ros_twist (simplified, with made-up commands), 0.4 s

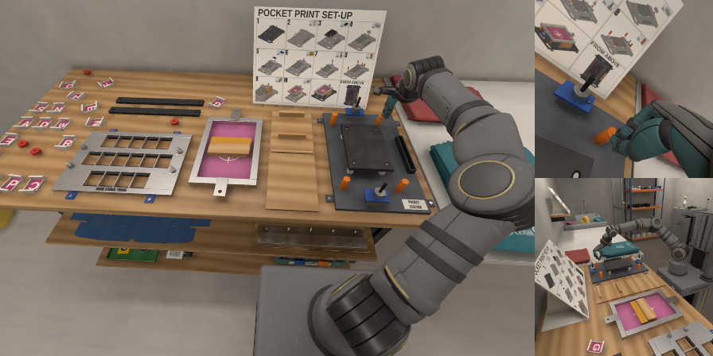R 610 -179 79, -1 0 -100, 95 -32 -1, 0, tips 11 35 104, 19 40 105, 3 42 105. Base. Head 3 54. Camera 13 162 542, 58 3 -81, 5 -100 0

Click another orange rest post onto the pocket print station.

twist: {linear: {x: 0.013, y: -0.002, z: -0.004}, angular: {x: 0.00, y: 0.00, z: 0.01}}
gripper: {position: 0.000}
thumb: {thumb_x: 0.000, thumb_y: 0.000, thumb_z: 0.000}
index: {index_x: 0.000, index_y: 0.000, index_z: 0.000}
middle: {middle_x: 0.000, middle_y: 0.000, middle_z: 0.000}
cmd_vel: {linear: {x: 0.000, y: 0.000}, angular: {z: 0.000}}
head: {pan: 0.00, tilt: 0.00}
